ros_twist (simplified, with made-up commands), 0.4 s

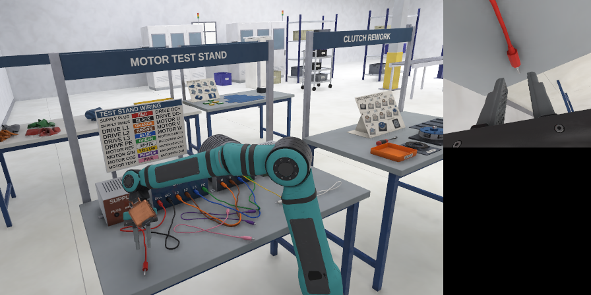R 472 462 78, -47 16 -87, -33 -94 0, 27. Base. Camera -438 643 735, 82 -46 -33, -51 -86 -5

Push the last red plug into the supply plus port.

twist: {linear: {x: -0.034, y: 0.018, z: -0.096}, angular: {x: 0.00, y: 0.00, z: 0.00}}
gripper: {position: 0.027}
cmd_vel: {linear: {x: 0.000, y: 0.000}, angular: {z: 0.000}}
